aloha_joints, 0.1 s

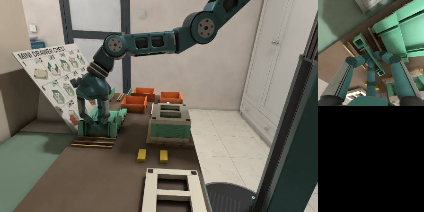R joints -37 38 45 17 -46 158, 512 359 62, -4 3 -100, -62 -79 0, 4, tips 0 -7 154, 13 8 153, -8 4 153. Torso joints 738. Base. Camera 138 769 345, 35 -86 -38, -92 -40 5
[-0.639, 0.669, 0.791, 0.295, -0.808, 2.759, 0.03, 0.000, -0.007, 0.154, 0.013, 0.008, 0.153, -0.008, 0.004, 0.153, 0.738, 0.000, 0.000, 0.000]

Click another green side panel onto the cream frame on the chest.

[-0.639, 0.669, 0.789, 0.295, -0.807, 2.760, 0.00, 0.000, 0.010, 0.143, -0.006, -0.003, 0.141, 0.010, -0.006, 0.140, 0.738, 0.000, 0.000, 0.000]
